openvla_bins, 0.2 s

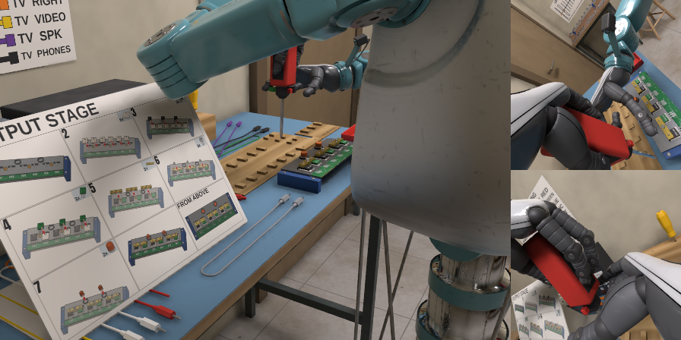R 66 -168 1055, -52 48 -70, -85 -19 50, 55, tips 15 -1 125, 15 95 125, 6 43 74. L 67 -214 1045, -16 89 42, -33 36 -88, 34, tips 3 -13 123, 22 -59 125, 4 -64 126. Base. Camera 453, -1 -93 -37

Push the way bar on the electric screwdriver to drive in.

134 130 123 128 128 128 148 128 128 128 128 128 128 128 128 128 128 128 128 128 128 128 51 128 128 128 128 128 128 128 128 128 128 128 128
